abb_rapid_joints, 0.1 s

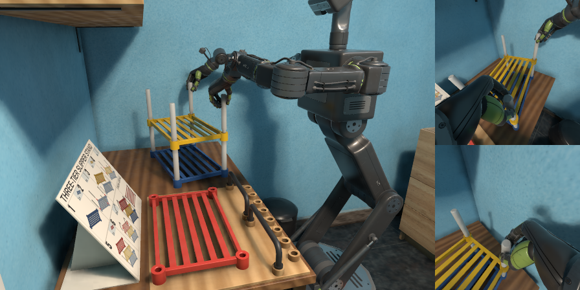R joints 18 71 6 104 48 -78 80, 506 -523 339, 47 25 -85, 48 -88 1, 15, tips 15 29 124, 21 59 126, 4 60 125, -12 54 122, -27 55 110. L joints 92 15 -84 99 79 -54 63, 428 -151 337, -28 -37 -89, -82 57 2, 15, tips 14 -28 124, 21 -58 126, 4 -59 125, -13 -52 122, -28 -55 109. Torso joints 460. Base. Camera 739 1049 591, -22 -92 -34, -97 24 -2
T_ROB_R: MoveAbsJ [17.6,70.7,6.3,103.6,47.7,-78.1,80.4], vmax, fine, tool0;
T_ROB_R: g_MoveTo 15.3;
T_ROB_R: Set_thumb [15.3,28.9,124.4];
T_ROB_R: Set_index [20.7,58.6,125.6];
T_ROB_R: Set_middle [4.5,59.9,125.3];
T_ROB_R: Set_ring [-12.4,53.6,121.8];
T_ROB_R: Set_little [-27.1,55.4,109.6];
T_ROB_L: MoveAbsJ [92.5,14.9,-84.1,98.6,78.9,-54.1,62.8], vmax, fine, tool0;
T_ROB_L: g_MoveTo 15.2;
T_ROB_L: Set_thumb [14.4,-28.4,124.4];
T_ROB_L: Set_index [20.8,-58.3,125.5];
T_ROB_L: Set_middle [3.6,-58.8,125.4];
T_ROB_L: Set_ring [-12.8,-52.3,121.9];
T_ROB_L: Set_little [-28.0,-54.6,109.5];
Set_torso [460.1];
Set_base [0.0,0.0,0.0];

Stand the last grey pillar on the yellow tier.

T_ROB_R: MoveAbsJ [16.4,70.4,7.0,103.9,47.3,-77.7,80.5], vmax, fine, tool0;
T_ROB_R: g_MoveTo 0.2;
T_ROB_R: Set_thumb [16.3,40.9,121.5];
T_ROB_R: Set_index [20.7,51.1,122.6];
T_ROB_R: Set_middle [4.6,54.1,122.5];
T_ROB_R: Set_ring [-12.4,53.0,121.9];
T_ROB_R: Set_little [-27.2,55.4,109.6];
T_ROB_L: MoveAbsJ [92.0,15.1,-84.5,98.9,78.1,-53.8,63.2], vmax, fine, tool0;
T_ROB_L: g_MoveTo 0.0;
T_ROB_L: Set_thumb [15.5,-41.3,121.2];
T_ROB_L: Set_index [20.2,-49.5,122.5];
T_ROB_L: Set_middle [4.0,-54.3,123.6];
T_ROB_L: Set_little [-28.0,-54.5,109.5];
Set_base [-0.1,-0.1,0.0];
